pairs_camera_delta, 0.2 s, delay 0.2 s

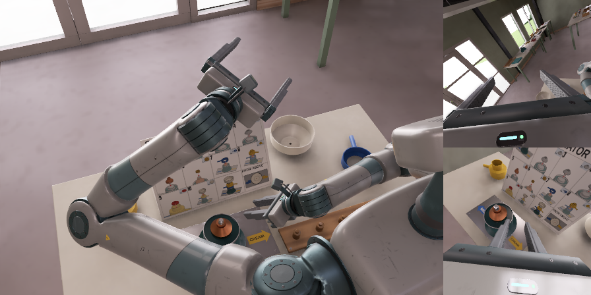R 96 188 1333, -55 19 81, 56 -64 53, 42. L 82 -177 932, 43 -56 71, 78 62 1, 128. Camera 2130, -2 -63 -77

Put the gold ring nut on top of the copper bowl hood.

R: position x=+121 y=-11 z=+30 rotation rx=-6.5 ry=+14.7 rz=+4.1 grip=+10 | L: position x=+0 y=+0 z=+0 rotation rx=+0.0 ry=-0.1 rz=+0.0
